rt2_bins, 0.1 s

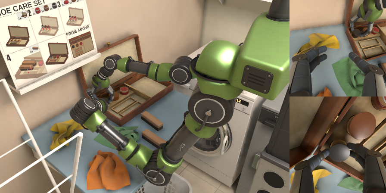R 772 59 934, 0 0 -100, -74 -67 0, 44, tips 0 -28 144, 12 31 146, -12 34 146. L 630 238 1041, 68 -28 -67, -35 -94 3, 55, tips 0 37 145, 12 -36 147, -12 -35 146. Base. Camera -179 808 1815, 53 -61 -59, -75 -66 -1

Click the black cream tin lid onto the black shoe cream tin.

0 128 128 128 128 128 128 197 128 128 128 128 128 128 128 128 128 128 128 128 128 128 128 144 128 128 128 128 128 128 128 128 128 128 128 128
